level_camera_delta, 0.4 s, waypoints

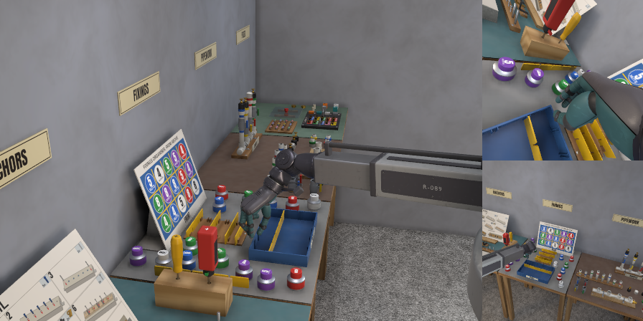R 35 750 1333, -4 100 0, -91 -4 -41, 13, tips 15 34 122, 24 62 123, 6 62 122, -8 31 78, -18 32 70. Base. Camera 1639, 0 36 93, 100 1 0

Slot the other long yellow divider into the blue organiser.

R443500425501436497501t500500500i499501500m500499500r500499499l500500500 B500500500
